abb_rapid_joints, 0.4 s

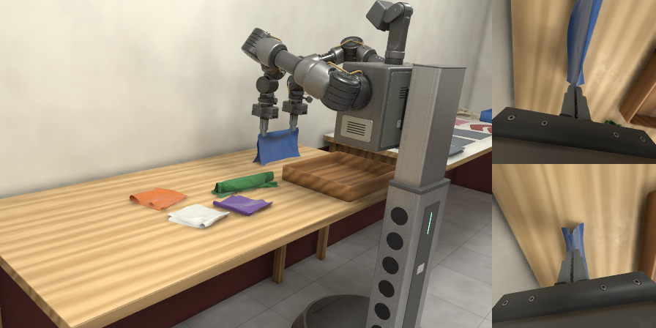R joints 109 10 -121 85 -64 21 69, 578 -125 931, 0 0 -100, -100 -9 0, 2. L joints 109 6 -120 86 -63 21 85, 561 84 932, 0 0 -100, -100 -9 0, 2. Torso joints 702. Base. Camera -769 1437 1346, 70 -66 -28, -67 -74 7
T_ROB_R: MoveAbsJ [109.2,10.2,-121.1,84.9,-64.0,21.0,69.2], vmax, fine, tool0;
T_ROB_R: g_MoveTo 1.9;
T_ROB_L: MoveAbsJ [109.5,5.8,-119.9,86.3,-63.4,20.9,85.4], vmax, fine, tool0;
T_ROB_L: g_MoveTo 1.9;
Set_torso [701.7];
Set_base [0.0,0.0,0.0];

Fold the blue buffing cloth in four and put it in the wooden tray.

T_ROB_R: MoveAbsJ [110.7,6.5,-123.0,74.0,-65.9,27.8,62.4], vmax, fine, tool0;
T_ROB_R: g_MoveTo 0.0;
T_ROB_L: MoveAbsJ [111.3,3.3,-121.7,76.5,-65.1,27.3,78.3], vmax, fine, tool0;
T_ROB_L: g_MoveTo 0.8;
Set_base [-0.1,0.0,0.0];
